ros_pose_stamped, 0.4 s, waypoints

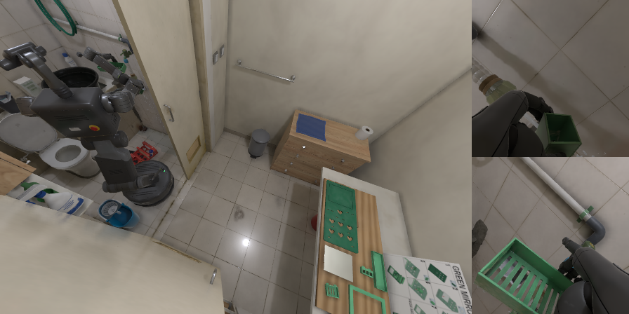R 608 -2 1176, 26 -4 -97, 95 -15 26, 96, tips 16 6 125, 26 145 95, 3 90 125, -13 89 121, -28 89 109. L 671 -103 903, 55 -16 -82, -71 42 -56, 42, tips 15 -17 124, 24 -74 125, 6 -75 125, -10 -43 56, -22 -41 51. Base. Camera -884 -704 1964, 51 -18 -84, -19 -98 9
right_pose: {position: {x: 0.6080, y: -0.0021, z: 1.1759}, orientation: {x: 0.755, y: 0.642, z: 0.086, w: 0.099}}
right_gripper: {position: 0.0960}
right_thumb: {thumb_x: 0.0164, thumb_y: 0.0057, thumb_z: 0.1249}
right_index: {index_x: 0.0259, index_y: 0.1450, index_z: 0.0954}
right_middle: {middle_x: 0.0033, middle_y: 0.0897, middle_z: 0.1252}
right_ring: {ring_x: -0.0127, ring_y: 0.0886, ring_z: 0.1213}
right_little: {little_x: -0.0279, little_y: 0.0894, little_z: 0.1092}
left_pose: {position: {x: 0.6705, y: -0.1029, z: 0.9025}, orientation: {x: -0.493, y: 0.816, z: -0.223, w: 0.204}}
left_gripper: {position: 0.0422}
left_thumb: {thumb_x: 0.0151, thumb_y: -0.0172, thumb_z: 0.1243}
left_index: {index_x: 0.0238, index_y: -0.0738, index_z: 0.1254}
left_middle: {middle_x: 0.0065, middle_y: -0.0750, middle_z: 0.1249}
left_ring: {ring_x: -0.0100, ring_y: -0.0431, ring_z: 0.0557}
left_little: {little_x: -0.0217, little_y: -0.0414, little_z: 0.0509}
base: {forward: 0.0000, left: 0.0000, turn_left: 0.000}

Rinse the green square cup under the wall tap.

right_pose: {position: {x: 0.6079, y: -0.0020, z: 1.1764}, orientation: {x: 0.756, y: 0.641, z: 0.088, w: 0.101}}
right_gripper: {position: 0.0808}
right_thumb: {thumb_x: 0.0136, thumb_y: 0.0271, thumb_z: 0.1234}
right_index: {index_x: 0.0259, index_y: 0.1460, index_z: 0.0939}
right_middle: {middle_x: 0.0041, middle_y: 0.0778, middle_z: 0.1241}
right_ring: {ring_x: -0.0116, ring_y: 0.0797, ring_z: 0.1212}
right_little: {little_x: -0.0279, little_y: 0.0903, little_z: 0.1088}
left_pose: {position: {x: 0.6728, y: -0.1014, z: 0.9005}, orientation: {x: -0.493, y: 0.818, z: -0.219, w: 0.201}}
left_gripper: {position: 0.0272}
left_thumb: {thumb_x: 0.0176, thumb_y: -0.0552, thumb_z: 0.1123}
left_index: {index_x: 0.0215, index_y: -0.0556, index_z: 0.1204}
left_middle: {middle_x: 0.0053, middle_y: -0.0569, middle_z: 0.1189}
left_ring: {ring_x: -0.0101, ring_y: -0.0434, ring_z: 0.0555}
left_little: {little_x: -0.0213, little_y: -0.0414, little_z: 0.0509}
base: {forward: 0.0001, left: -0.0001, turn_left: 0.000}
